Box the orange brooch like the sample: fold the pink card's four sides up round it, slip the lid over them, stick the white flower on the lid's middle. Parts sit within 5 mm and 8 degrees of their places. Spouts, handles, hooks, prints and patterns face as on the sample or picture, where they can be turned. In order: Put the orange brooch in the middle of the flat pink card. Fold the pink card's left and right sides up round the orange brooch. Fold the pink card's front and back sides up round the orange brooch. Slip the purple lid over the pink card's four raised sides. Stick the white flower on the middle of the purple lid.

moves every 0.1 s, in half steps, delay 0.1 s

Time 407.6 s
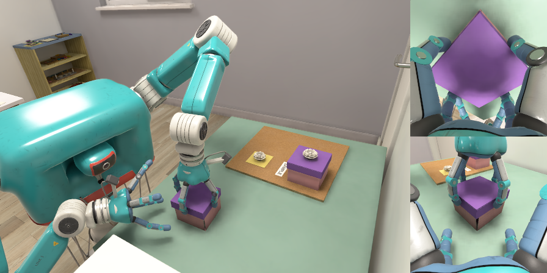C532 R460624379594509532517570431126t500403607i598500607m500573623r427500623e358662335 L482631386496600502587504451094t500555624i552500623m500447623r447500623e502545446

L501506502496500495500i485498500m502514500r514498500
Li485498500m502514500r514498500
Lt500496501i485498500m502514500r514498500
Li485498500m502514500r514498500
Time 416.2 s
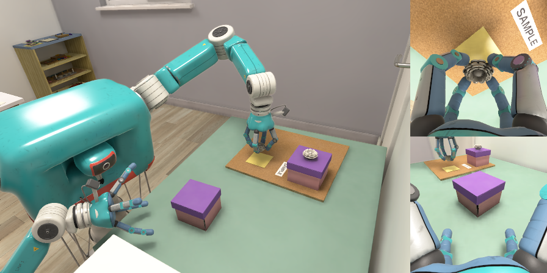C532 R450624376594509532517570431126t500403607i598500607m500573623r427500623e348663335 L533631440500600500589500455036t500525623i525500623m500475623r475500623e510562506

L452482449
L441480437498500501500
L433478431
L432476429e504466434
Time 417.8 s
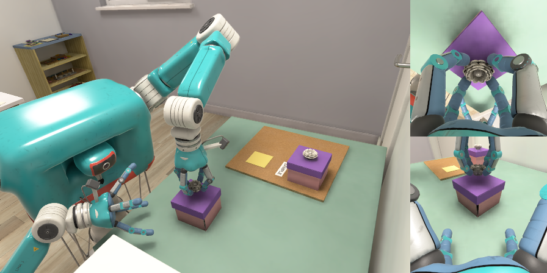C532 R450624376594509532517570431126t500403607i598500607m500573623r427500623e348663335 L482621386500600500589500455036t500524623i525500622m500475623r476500623e504545450

hold
hold
L502508503
L505518503
L504520502
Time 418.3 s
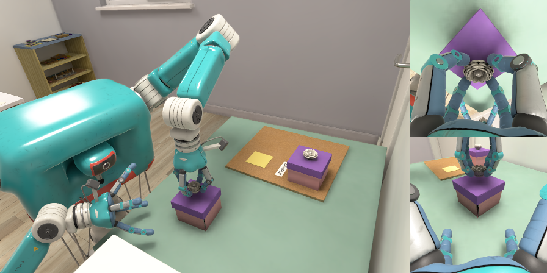C532 R450624376594509532517570431126t500403607i598500607m500573623r427500623e348663335 L482622386500600500589500455036t500524623i525500622m500475623r476500623e504545450

L500514500
L498506501500500497500
hold
L498500501500500500500
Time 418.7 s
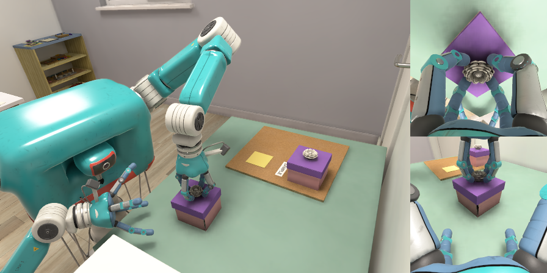C532 R450624376594509532517570431126t500403607i598500607m500573623r427500623e348663335 L483625386500600500589500455035t500524623i524500622m500476623r476500623e505547449

hold
Lm500501500r501500500
Lt500499500i499500500
Lt500501500i501500500m500499500r499500500
Lt500503500i503500500m500497500r498500500
Lt500504500i504500500m500496500r496500500
Lt500505500i505500500m500495500r495500500
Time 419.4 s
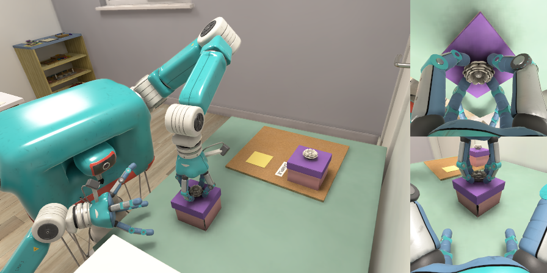C532 R450624376594509532517570431126t500403607i598500607m500573623r427500623e348663335 L483626386500600500589500455037t500525623i525500622m500475623r475500623e505547449

Lt500506500i506500500m500494500r493500500
hold
hold
Li502500501m500498500
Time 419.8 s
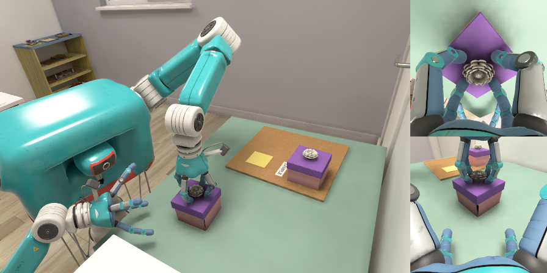C532 R450624376594509532517570431126t500403607i598500607m500573623r427500623e348663335 L483626386500600500589500455049t500531623i531500622m500469623r469500623e505547449

L500494500
L500482500
L498470501
L498466501
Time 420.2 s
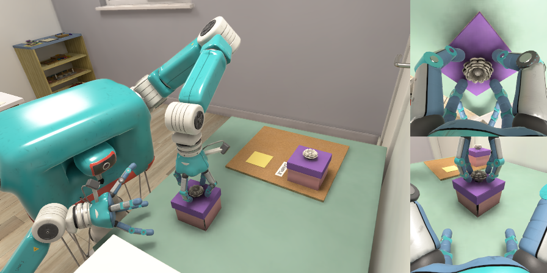C532 R450624376594509532517570431126t500403607i598500607m500573623r427500623e348663335 L483623386500600500589500455052t500532623i533500623m500467623r467500623e505546449

L498470501
L498482501
L498492501
hold
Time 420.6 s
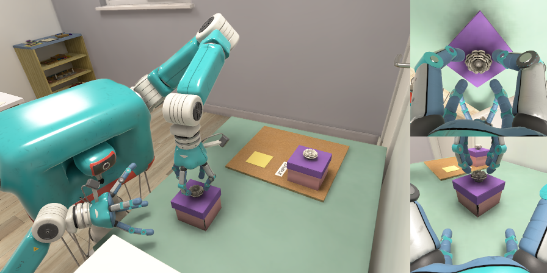C532 R450624376594509532517570431126t500403607i598500607m500573623r427500623e348663335 L483619386500600500589500454052t500532623i533500623m500467623r467500623e504545451

hold
Lt500492500i491500500m500508500r508500500
Lt500489500i488500500m500512500r512500500
Lt500489500i487500500m500512500r512500500
Lt500489500i487500500m500512500r512500500
Lt500489501i487500500m500512500r512500500
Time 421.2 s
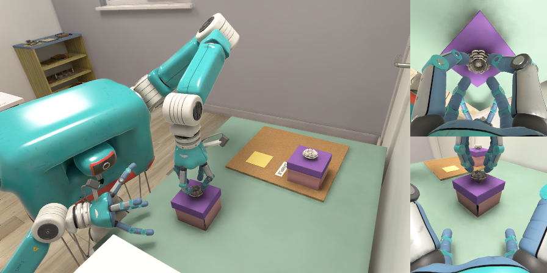C532 R450624376594509532517570431126t500403607i598500607m500573623r427500623e348663335 L483619386500600500589500455033t500523623i523500624m500476623r476500623e504545451

Lt500489500i491500499m500512500r512500500
Lt500494497i489500495m500510496r510500496
Lt500497499i496500499m500504499r504500499
Lt500495498i492500497m500508496r508500496
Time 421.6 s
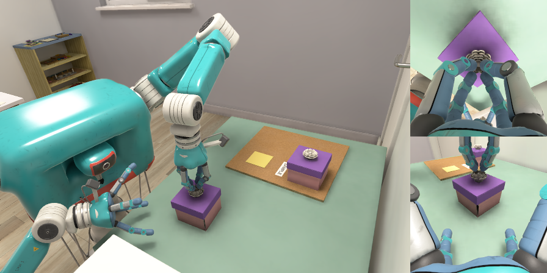C532 R450624376594509532517570431126t500403607i598500607m500573623r427500623e348663335 L483619386500600500589500455009t500511623i511500623m500489623r489500623e504545451

Lt500488494i485500491m500516491r515500491
Lt500500501i501500501m500500501r500500501
Lt500501500i499500500m500501500r501500500
L498502501t500501500
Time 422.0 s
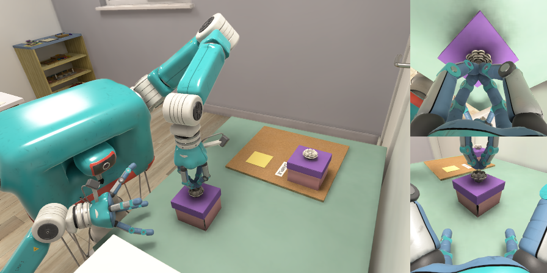C532 R450624376594509532517570431126t500403607i598500607m500573623r427500623e348663335 L483619386500600500589500455003t500508622i508500622m500492622r492500621e504545451

L498510501t500499500i499500500m500501500r501500500
L498512501t500495498i493500496m500508496r507500496
L500510500t500491495i487500492m500514492r513500492
L500506500t500501501i502500501m500499501r498500501
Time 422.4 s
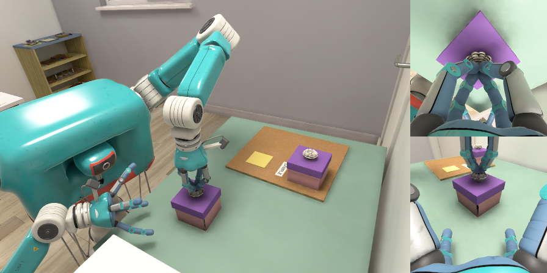C532 R450624376594509532517570431126t500403607i598500607m500573623r427500623e348663335 L483621386500600500589500455004t500509622i508500622m500492622r492500622e504545450

L498506501t500499500i498500500m500502499r502500500
L498506501t500498499i496500498m500504498r504500498
Lt500497498i493500496m500507496r506500497
Li494500497m500506497
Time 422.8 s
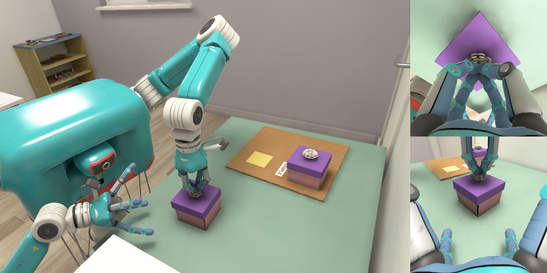C532 R450624376594509532517570431126t500403607i598500607m500573623r427500623e348663335 L483622386500600499589499455001t500507622i507500622m500493622r493500621e505546450

Lt500497499m500505498r505500498
Lm500506497
L500498503i494500497
L500488503
L498482501i495500498m500505498
Lt500501501i502500501m500498501r498500501
hold
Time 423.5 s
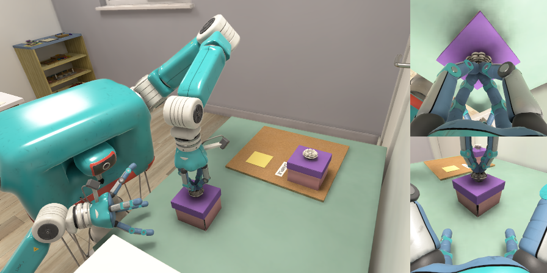C532 R450624376594509532517570431126t500403607i598500607m500573623r427500623e348663335 L483620386500600500589500454002t500508622i507500622m500492622r493500622e504545451

Li502500501r498500501
hold
Lt500508500i509500500m500492500r491500500
Lt500517500i517500500m500483500r483500500
Lt500520500i521500500m500480500r479500500
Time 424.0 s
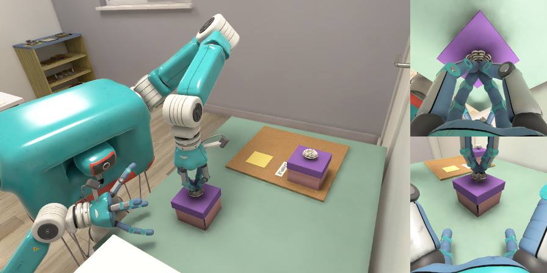C532 R450624376594509532517570431126t500403607i598500607m500573623r427500623e348663335 L483620386500600500589500455012t500513623i512500623m500488623r488500623e504545451

Lm500484500
hold
Li504500500
hold
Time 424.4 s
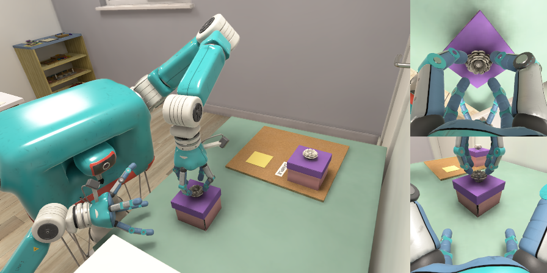C532 R450624376594509532517570431126t500403607i598500607m500573623r427500623e348663335 L483620386500600500589500455046t500530623i530500623m500470623r470500623e504545451

hold
L500500500
L501510502
L500518503
L498520501
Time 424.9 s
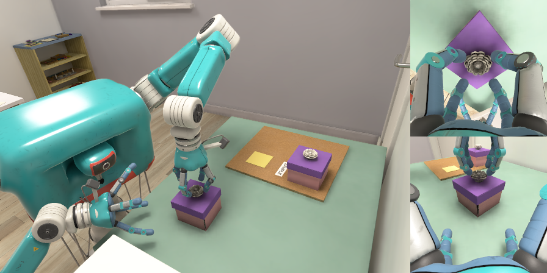C532 R450624376594509532517570431126t500403607i598500607m500573623r427500623e348663335 L483621386500600500589500455048t500530623i531500623m500469623r469500623e505546450

L500514503
L501508504
L502502509
L503500510
